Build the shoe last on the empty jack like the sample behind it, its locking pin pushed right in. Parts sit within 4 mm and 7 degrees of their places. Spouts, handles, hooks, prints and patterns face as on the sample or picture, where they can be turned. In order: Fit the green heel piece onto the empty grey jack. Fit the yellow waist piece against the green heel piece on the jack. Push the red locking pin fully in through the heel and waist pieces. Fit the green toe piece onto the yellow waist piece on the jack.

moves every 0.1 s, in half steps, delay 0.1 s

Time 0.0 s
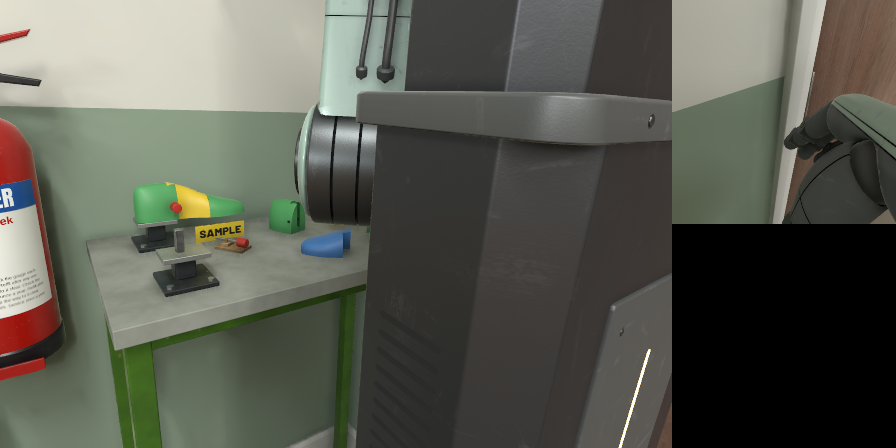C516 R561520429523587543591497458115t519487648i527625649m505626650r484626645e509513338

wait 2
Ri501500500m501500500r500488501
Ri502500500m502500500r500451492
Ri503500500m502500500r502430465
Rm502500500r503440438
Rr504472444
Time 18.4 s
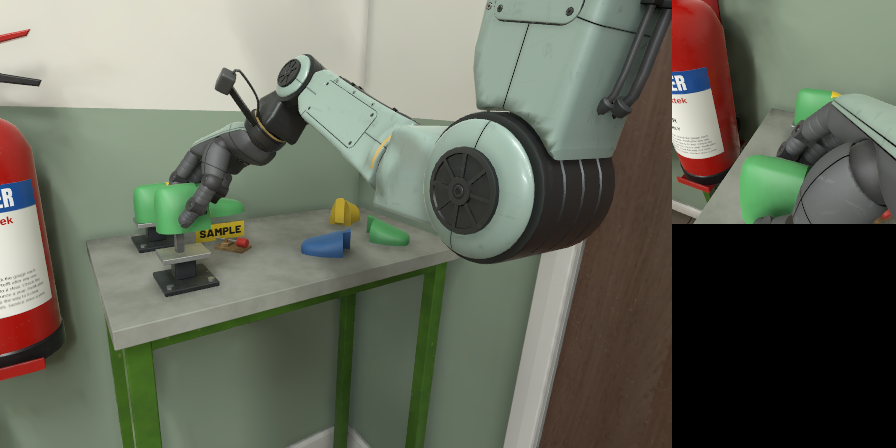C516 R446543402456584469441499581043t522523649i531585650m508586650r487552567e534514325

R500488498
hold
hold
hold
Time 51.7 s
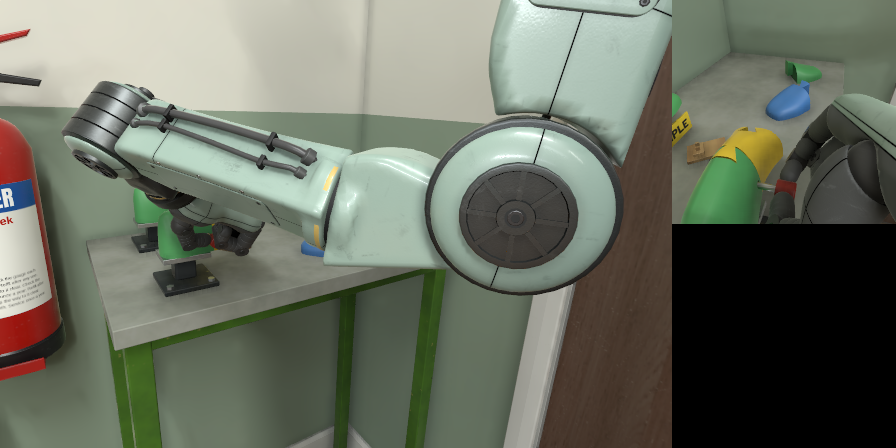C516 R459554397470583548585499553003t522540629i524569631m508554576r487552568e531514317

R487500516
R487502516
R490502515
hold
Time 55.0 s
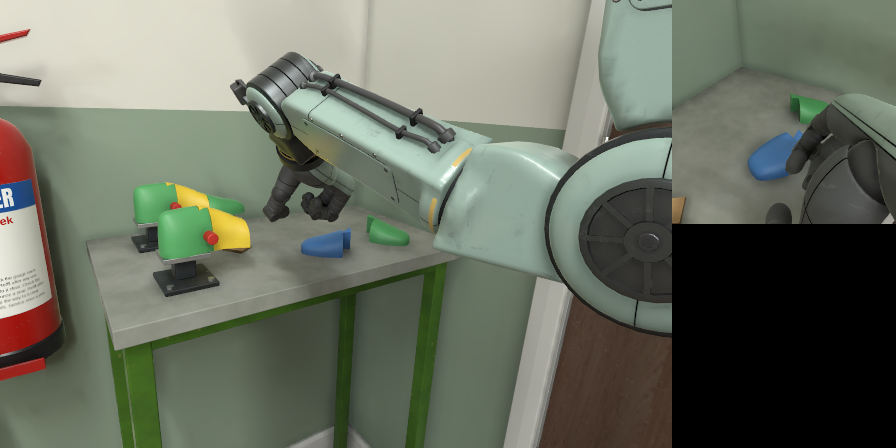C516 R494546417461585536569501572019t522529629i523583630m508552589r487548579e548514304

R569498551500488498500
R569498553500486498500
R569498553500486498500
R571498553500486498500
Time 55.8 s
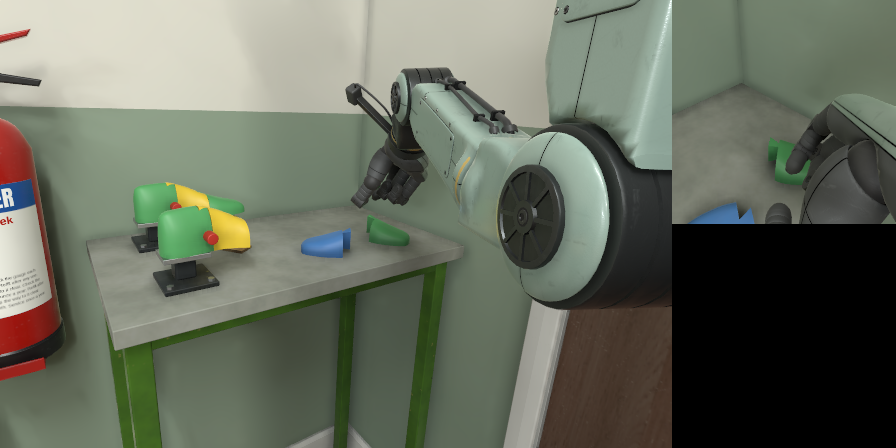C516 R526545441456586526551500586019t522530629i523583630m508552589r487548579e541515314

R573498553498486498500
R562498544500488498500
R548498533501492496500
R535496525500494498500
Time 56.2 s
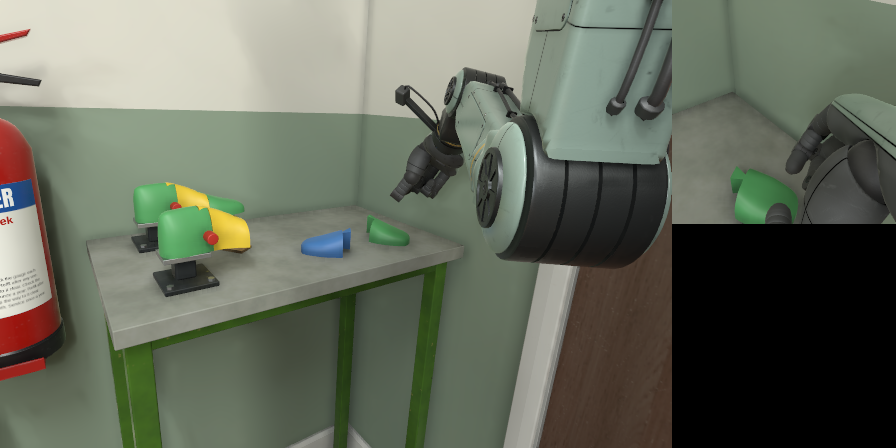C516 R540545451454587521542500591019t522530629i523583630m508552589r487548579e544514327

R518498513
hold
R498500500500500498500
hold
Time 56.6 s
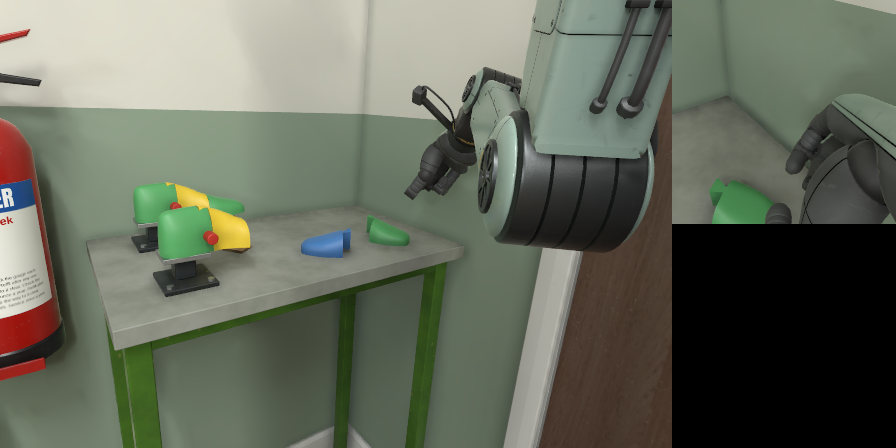C516 R542544453454587520540500592019t522530629i523583630m508552589r487548579e545514329

hold
hold
Rt500500501i500501502m500500501
Rt501494509i500509511m500501511
R500500500t501481518i501524519m498514538
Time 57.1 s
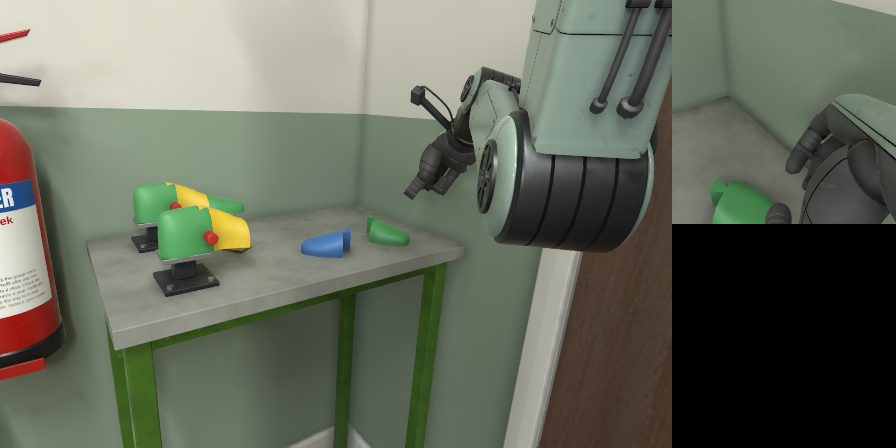C516 R542544453455587520540500592025t523526634i522589638m508552596r487548579e544514329

Rt499468518i503535516m499539554
Rt500467510i506530506m500563545
Rt498476502i507516500m502557523
Rt498489499i505505499m502535505
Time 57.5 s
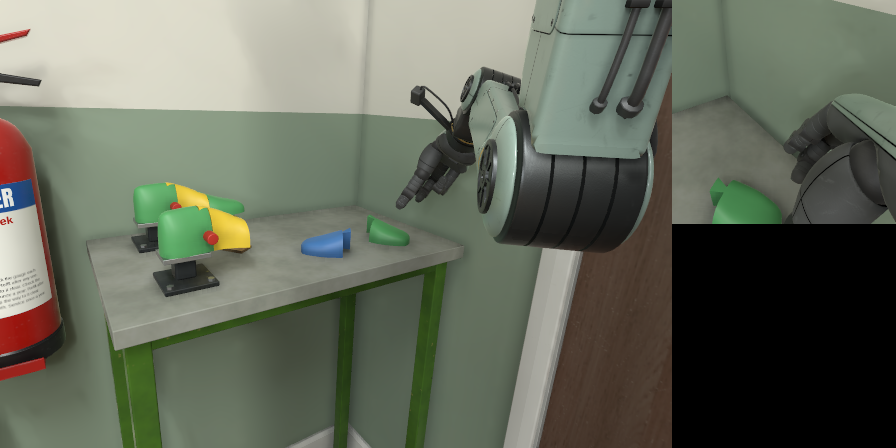C516 R542544453455587520540500592110t522490648i529623650m507616651r487548579e544514329

Rt497495499m501516500
hold
hold
hold
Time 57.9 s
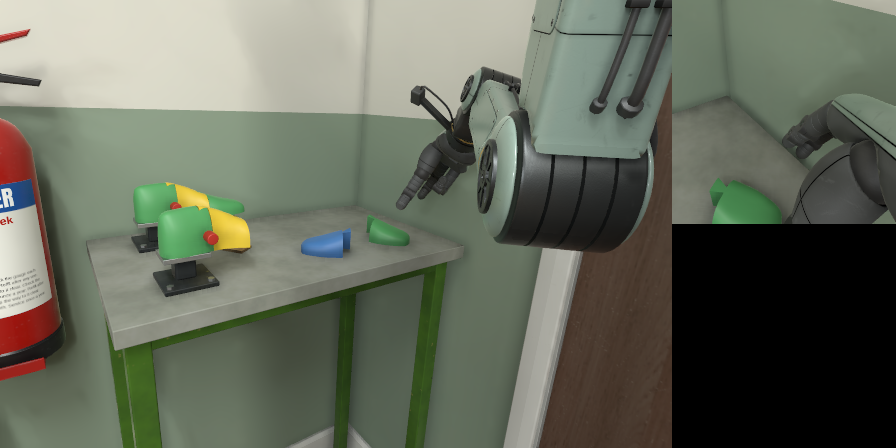C516 R542544453455587520540500592115t519487647i530625649m508626650r487548579e544514329

R486514510t500507501i501495501m500497500
R475528520500498500500t500510501i501492501m500494500
R463540531t500512501i500489501m500491500
R458548534t500511500i500490500m500490500
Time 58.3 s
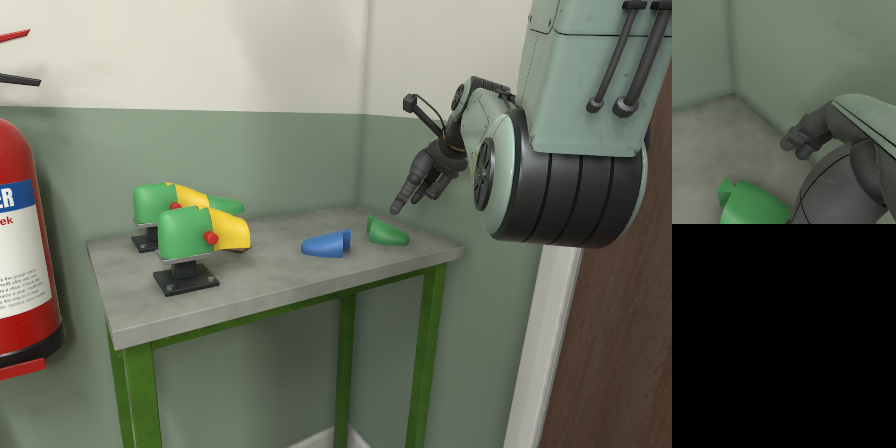C516 R536551458454587519539500592099t519498649i531615650m508618650r487548579e544513332

R463552529t500511500i500490500m500489500
R473548520t500505500i500492500m500489500
R482540510502500500500t500504500i500497500m500495500
R491530503i500498500m500495500
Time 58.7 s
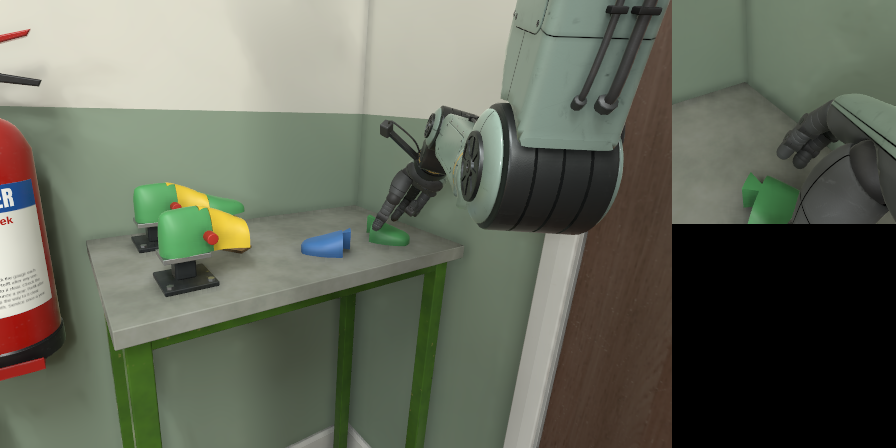C516 R531561462454587519539500592081t519506649i531606650m508607650r487548579e543512336

R494524501t500506500i500501500m500499500
R494520501t500501500
R498510502t500501500m500499500
Rt500498500i500498500
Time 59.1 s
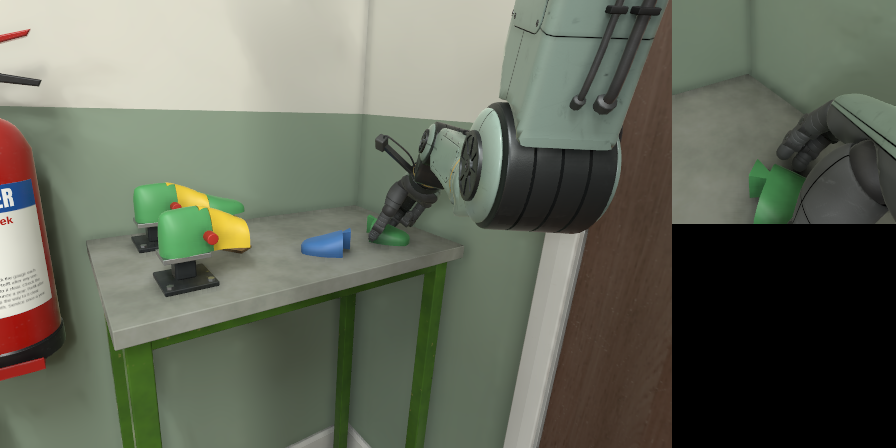C516 R530565462454587520539500592078t519509649i531607650m508606650r487548579e543512336

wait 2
Rt500504500m500497500
Rt500507500i500497500m500493500
Rt500510500i500493500m500490500
Rt500511500i500490500m500489500
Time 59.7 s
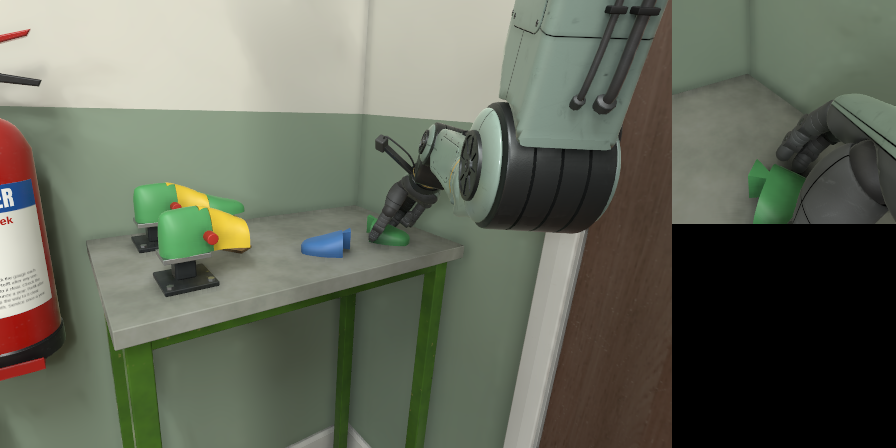C516 R530565462454587520539500592067t520514649i531602650m508599650r487548579e543512336

Rt500499500i500490500m500489500
Rt500497500i500490500m500500499
Rt500505500i500499500m500497499
Rt501522498i499496499m500494498r500500498
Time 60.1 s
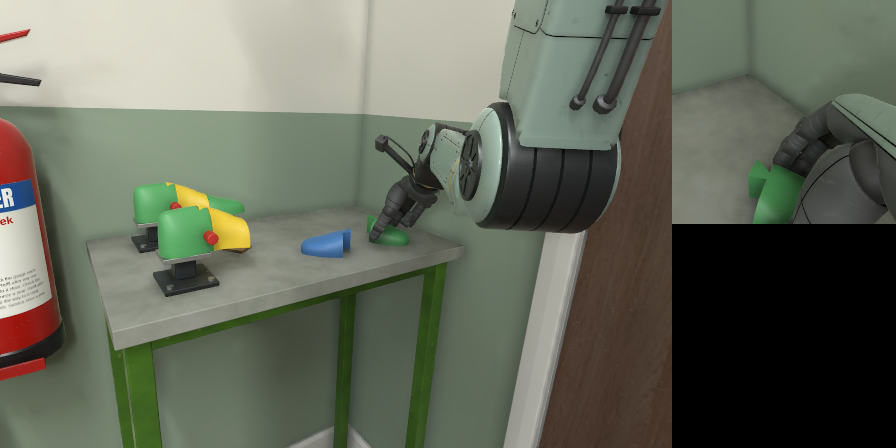C516 R530565462454587520539500592063t519512649i531593651m508595650r487548579e543512336

Rt502534494i499491498m500486497r500500496
Rt502535493i499486497m500483496
Rt502535492i499483497m500481495r500500496
Rm499480495r500500497
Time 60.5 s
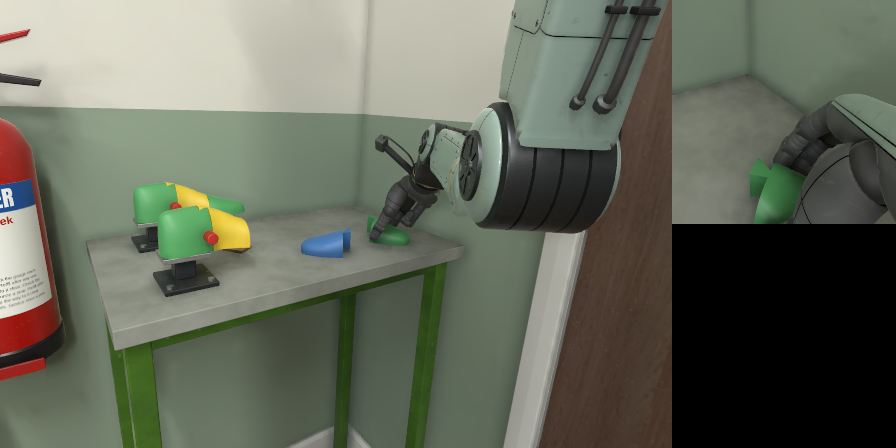C516 R530565462454587520539500592058t520517649i531594650m508595650r487548575e543512336

Rr500500497
Rr500501497
hold
R500488500r500501497
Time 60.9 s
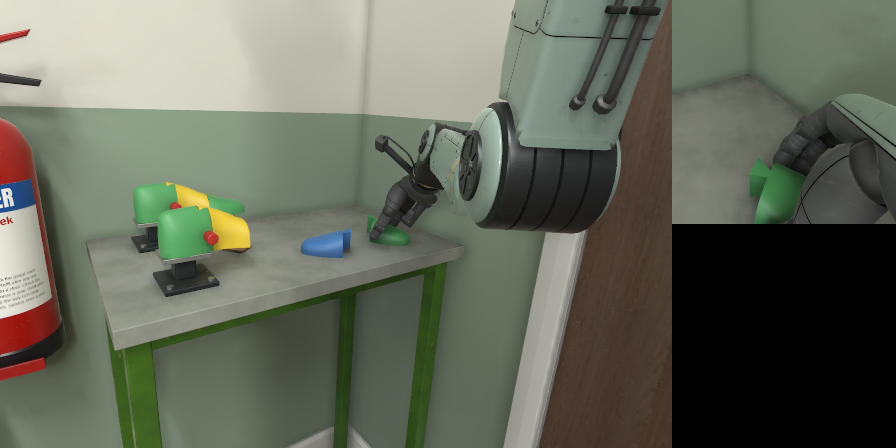C516 R530565462454587520539500592058t520517649i531594650m508595650r487549572e543512336

R500464500500498502500
R489444492500490502500r500501497
R469434479500478500500
R445442463500466500500
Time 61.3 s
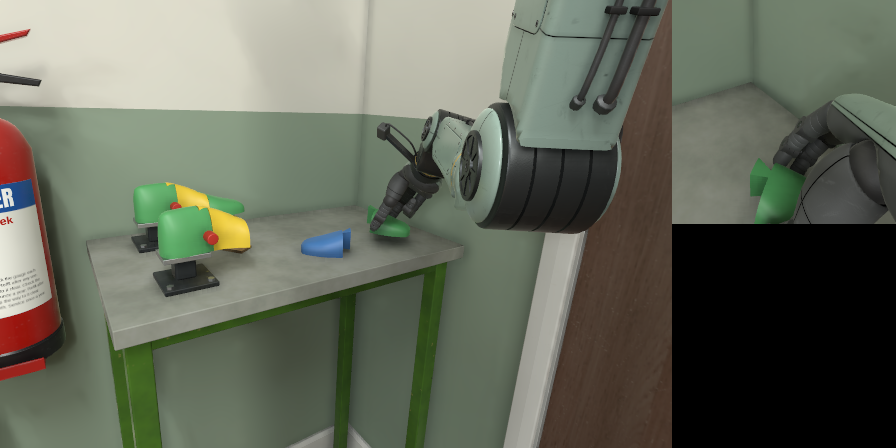C516 R527554460452586516531500595058t519517649i531594650m508595650r487550568e543512335

R425458448500458500500r500501499
R412470438500454502500
R408472436500452502500
R408474436498452502500
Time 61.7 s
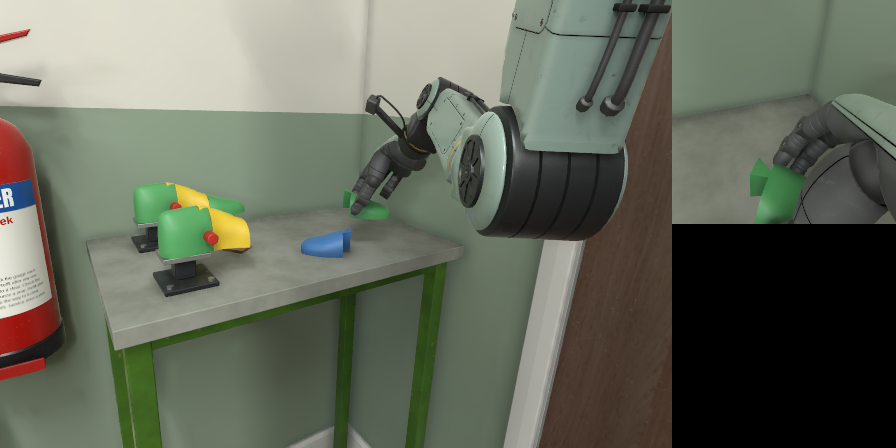C516 R511547449450587502503499600058t519517649i531594650m508595650r487551567e541513332

R407474435498452502500
R407474435498452502500
R408474438500454502500
R412476440499456504500
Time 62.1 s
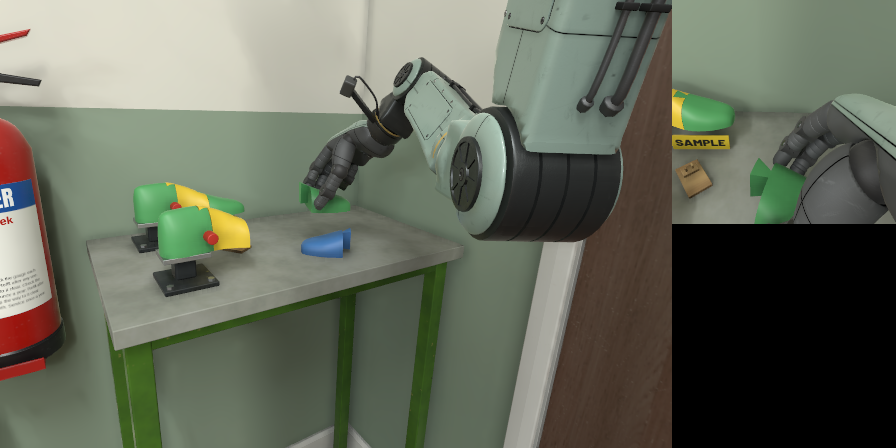C516 R491541434453587484468500595058t519517649i531594650m508595650r487551567e539513332

R417480443497458504500
R430486453498466502500
R443496461498474502500
R460508472498482502500
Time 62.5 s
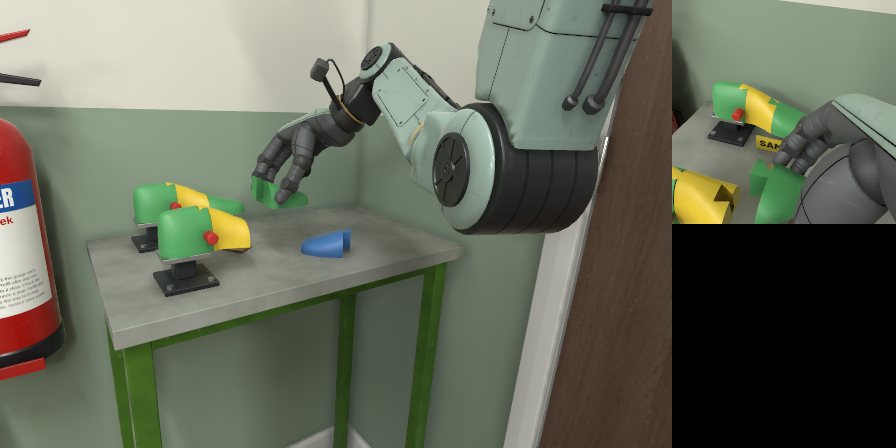C516 R474537422458586471443500582058t519517649i531594650m508595650r487551567e536512335

R478520485500490502500
R493520495
R498510498
hold
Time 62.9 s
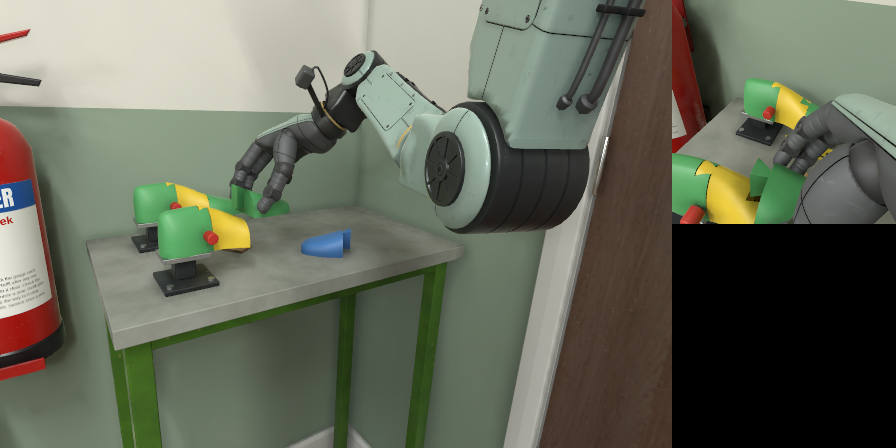C516 R470541418460586468438500578058t519517649i531594650m508595650r487551567e536512334

hold
hold
R496504497502500498500
R494508497503500496500t504534493
R494508497
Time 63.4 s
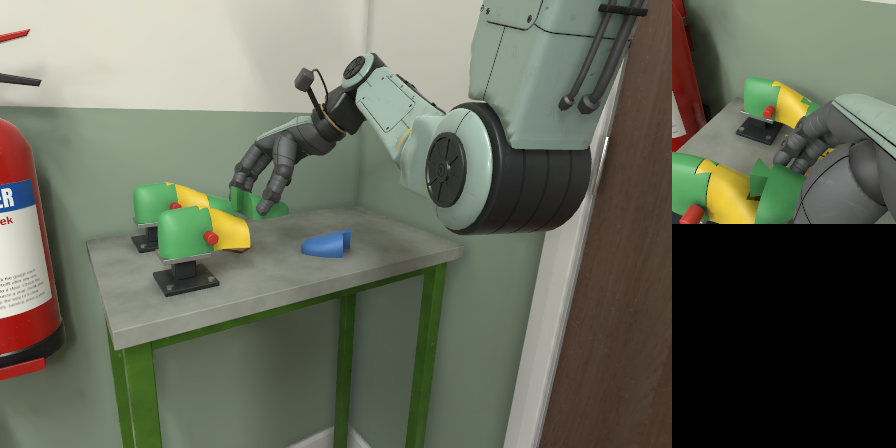C516 R469542418461586469438500578058t520517649i531594650m508595650r487551567e536513334

R496506497
R498506500
R498508500
R498510500
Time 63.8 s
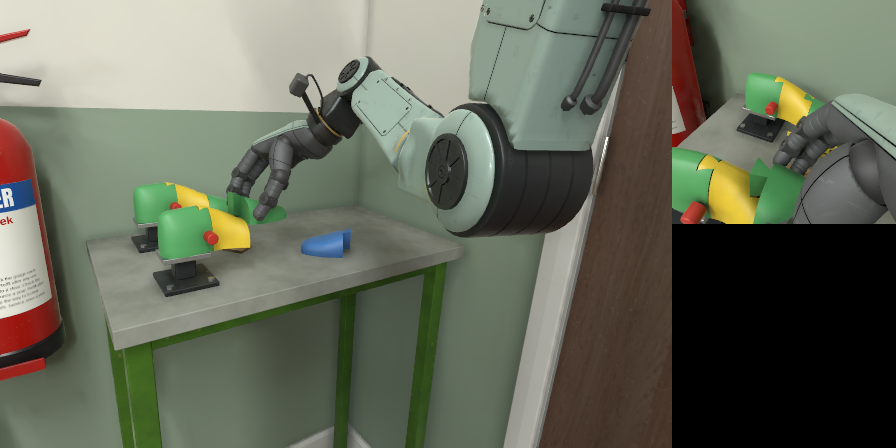C516 R469544418461587469438500578058t520517649i531594650m508595650r487551567e536513333

R500508498
R500506498
R500502500
hold
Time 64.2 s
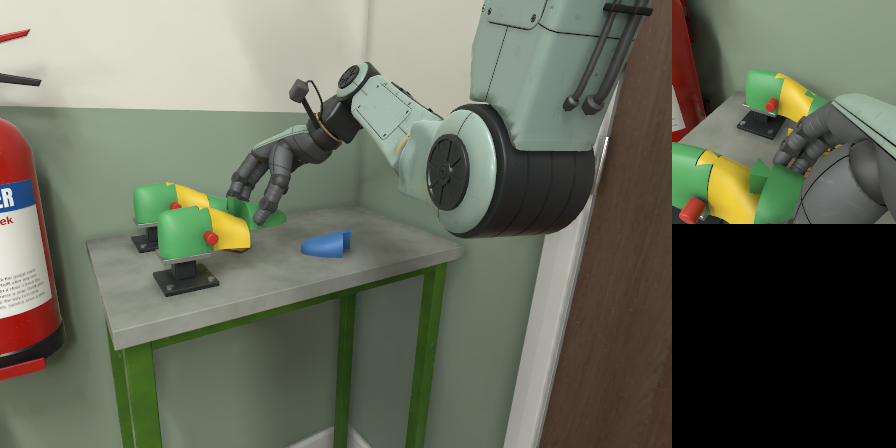C516 R469545418461587469438500578058t520517649i531594650m508595650r487551567e536513333

hold
R500506498502502500500
R503516494502506500500t502534492
R503518492500506500500
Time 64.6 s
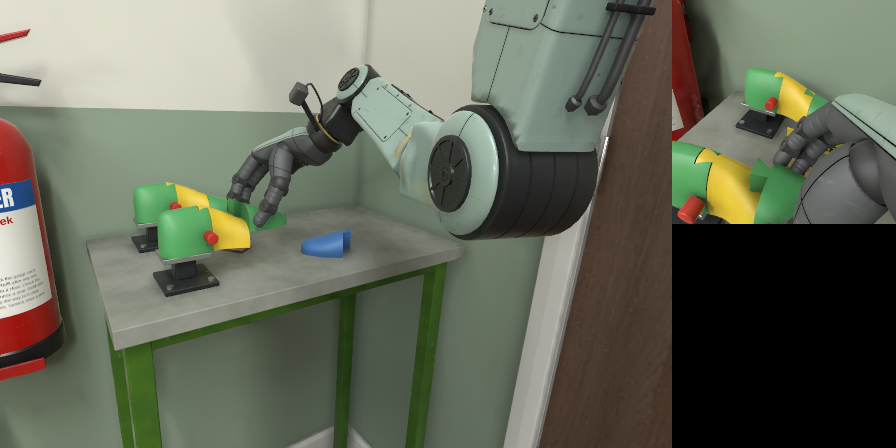C516 R469547417460587470439499579058t520517649i531594650m508595650r487551567e536513331

R503518492500506500500
R505520493500508500500
R505518495500508500500
R503512494
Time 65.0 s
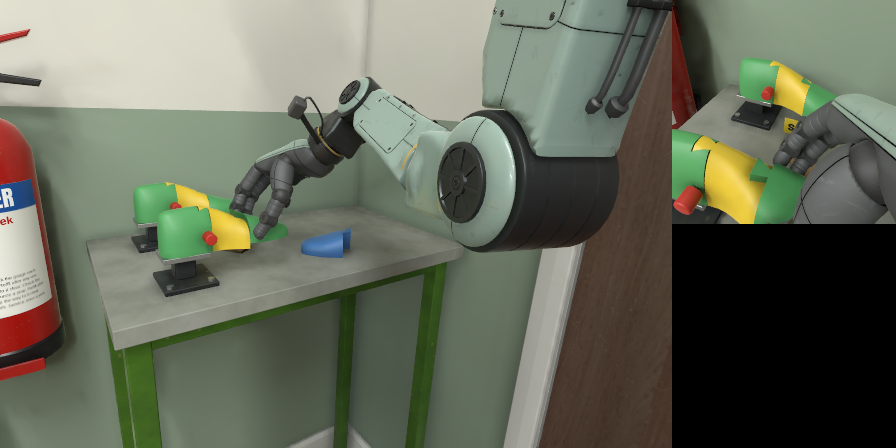C516 R470551416458587472443499582058t520517649i531594650m508595650r487551567e537514327

R501508496500502500500
R500506498
R500504500
hold
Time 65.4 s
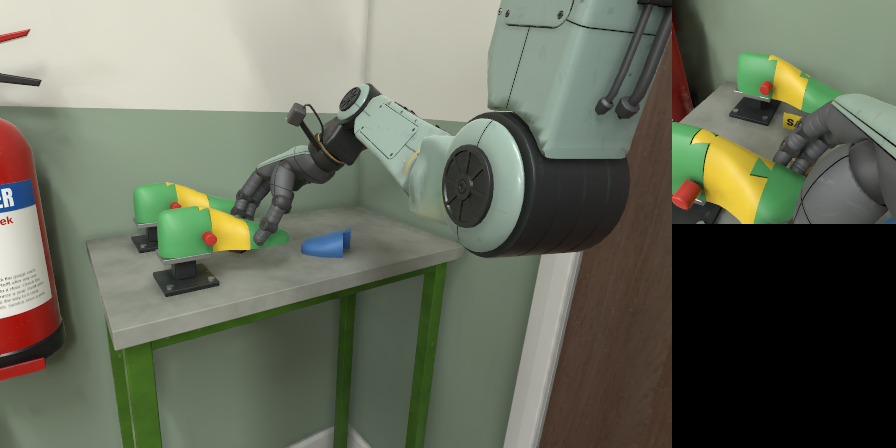C516 R470553416458587472444499583058t520517649i531594650m508595650r487551567e537514326

hold
R500500500t501526495i499488498m500485496
R500502500t500509499i500496500m500495499
Rt500499500i500501500m500501500
hold
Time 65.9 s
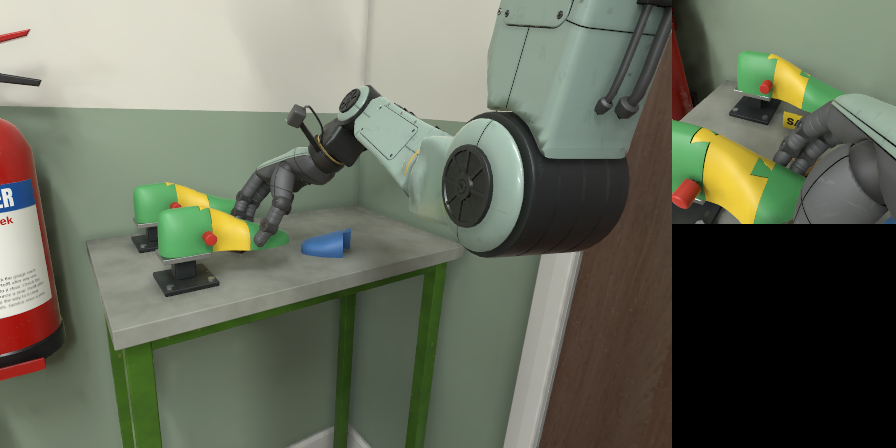C516 R470553416458587472444499583062t520515649i531595650m508596650r487551567e537514326

Ri500501500m500501500
R500498500t501500500i500501500
R502488500t500498500i500503500m500503500
R506476503t500494500i500507500m500507500r500499504
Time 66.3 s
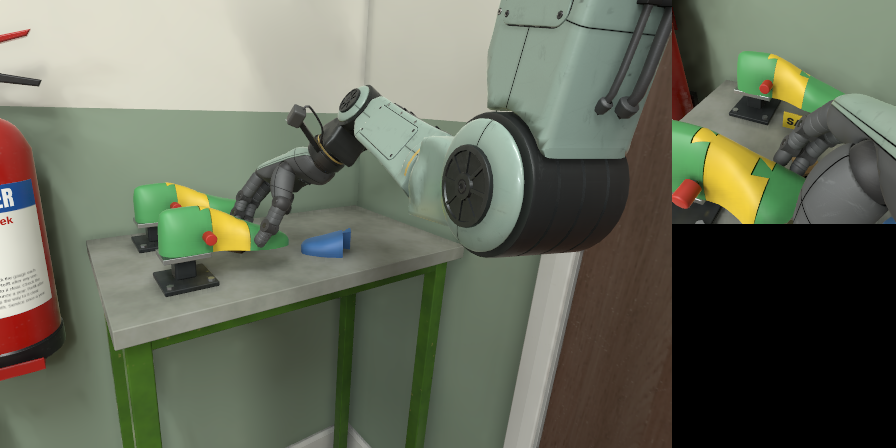C516 R470551416458587473444499583065t520514649i531597650m508598650r487551567e537514326

R509464505t500492500i500509500m500509500r500497507
R512452504t500491500i500510500m500510500r500497508
R519434497t500493500i500508500m500508500r500499507
R524420485i500504500m500504500r500500505
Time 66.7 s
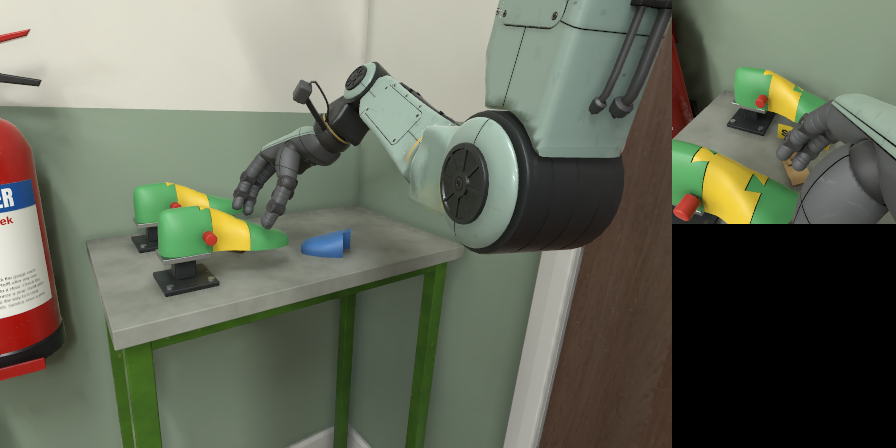C516 R474539416458587473444499583086t520504649i531609650m508610650r487548577e538514328

R529420470m500501500r500500504
R530430460
R523448465
R516464474
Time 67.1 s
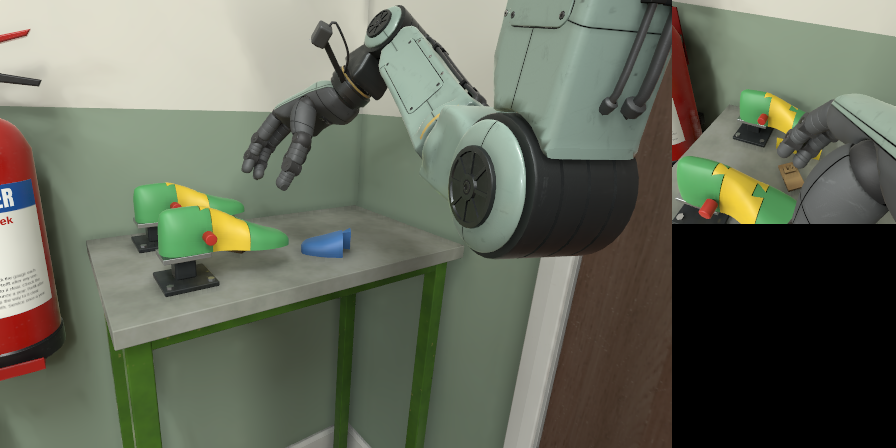C516 R479525409458587474445499583088t520502649i531609650m508610650r487548580e539514325

R508482487
R503496496
hold
hold
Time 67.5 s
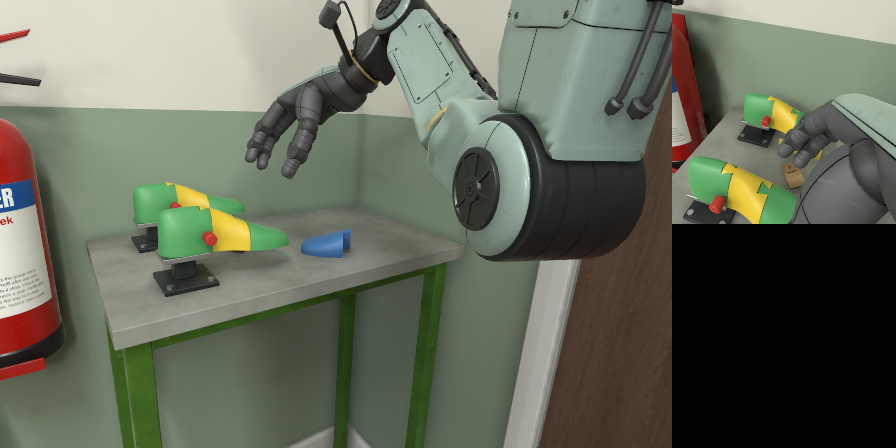C516 R480523407458587473444499583088t520502649i531609650m508610650r487548580e539514325

hold
hold
hold
hold
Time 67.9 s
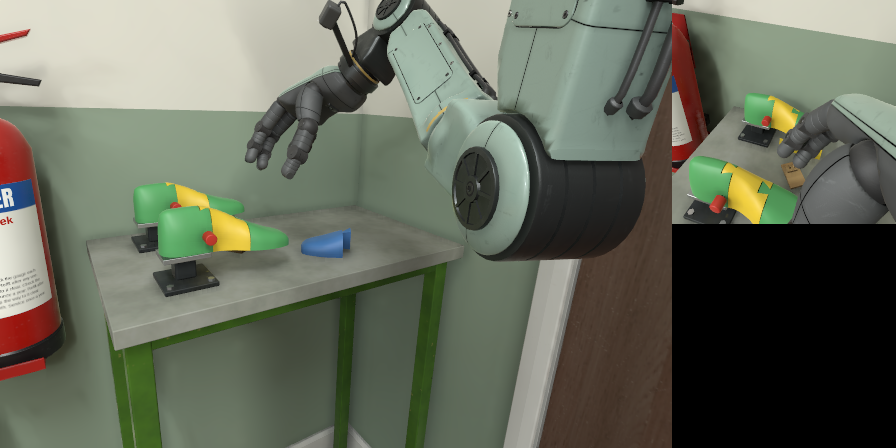C516 R480523407458587473444499583088t520502649i531609650m508610650r487548580e539514325

hold
hold
hold
hold
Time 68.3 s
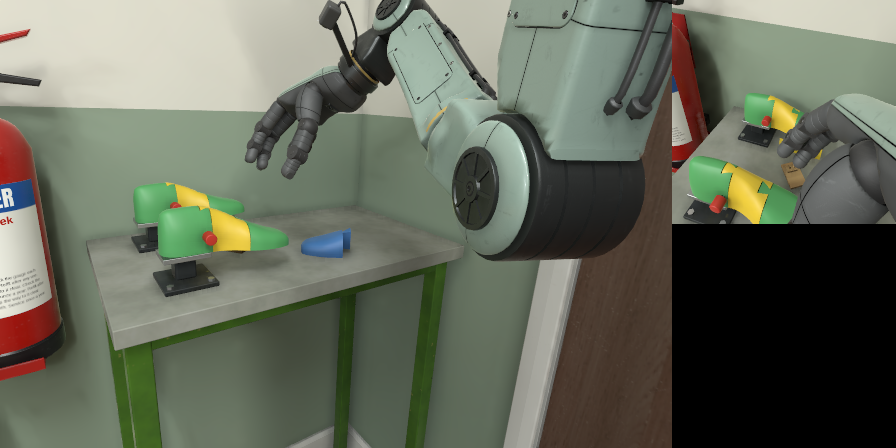C516 R480523407458587473444499583088t520502649i531609650m508610650r487548580e539514325

done
